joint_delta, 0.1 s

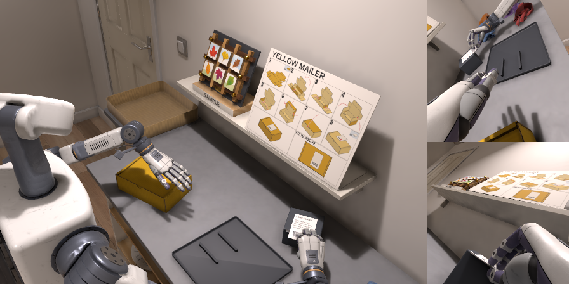R joints 40 34 -40 46 -18 56 64, 700 -236 900, 55 67 -49, 31 38 87, 2, tips 15 36 124, 21 53 126, 4 53 126, -12 53 122, -28 50 110. L joints 22 50 -19 116 81 -75 -32, 463 208 941, 4 -8 -100, -39 92 -9, 30, tips 55 -104 75, 27 -144 97, 4 -153 102, -18 -145 97, -40 -123 85. Torso joints 720. Base. Camera -44 -760 1899, 49 65 -58, 79 -61 -1

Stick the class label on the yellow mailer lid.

R502498499495499501500499t501511497i499494497m500496499r500499499l500499500 L501499499498500499500499t500500500i500500500r500500500l499500499 B500500500
